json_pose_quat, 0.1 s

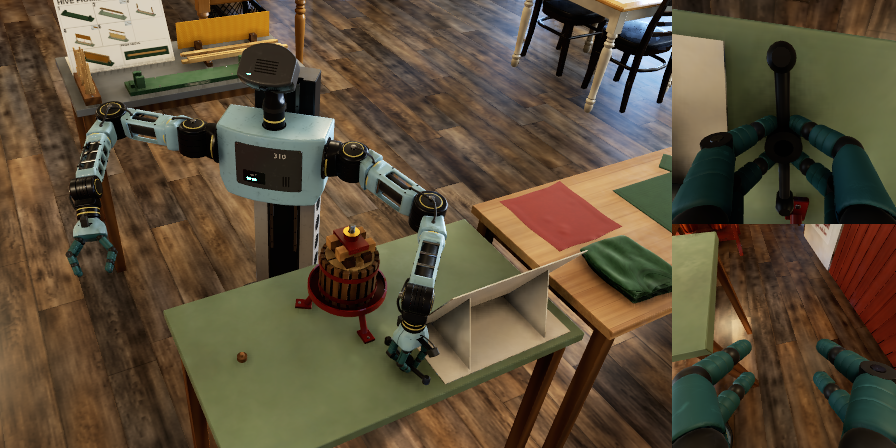R 481 -379 867, 69 32 -65, 43 -90 0, 61, tips 19 -39 131, 19 39 131, -19 38 131, -19 -39 131. L 525 470 782, 0 0 -100, 70 -71 0, 8, tips 19 11 130, 19 -13 130, -19 -12 131, -19 12 130. Base. Camera 1606 433 2046, -78 -12 -62, -19 98 5
{"right": {"position": [0.481, -0.379, 0.867], "rotation": [0.091, -0.886, -0.199, -0.408], "gripper": 0.061, "thumb": [0.019, -0.039, 0.131], "index": [0.019, 0.039, 0.131], "middle": [-0.019, 0.038, 0.131], "ring": [-0.019, -0.039, 0.131]}, "left": {"position": [0.525, 0.470, 0.782], "rotation": [0.001, 0.925, 0.380, -0.001], "gripper": 0.008, "thumb": [0.019, 0.011, 0.130], "index": [0.019, -0.013, 0.130], "middle": [-0.019, -0.012, 0.131], "ring": [-0.019, 0.012, 0.130]}, "base": [0.000, 0.000, 0.000]}

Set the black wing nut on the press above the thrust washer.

{"right": {"position": [0.480, -0.379, 0.867], "gripper": 0.062, "thumb": [0.019, -0.038, 0.131]}, "left": {"position": [0.529, 0.455, 0.821], "rotation": [0.001, 0.925, 0.379, -0.001], "gripper": 0.000, "thumb": [0.019, -0.003, 0.124], "index": [0.019, 0.009, 0.120], "middle": [-0.019, 0.011, 0.119], "ring": [-0.019, -0.008, 0.120]}, "base": [0.000, 0.000, -0.001]}
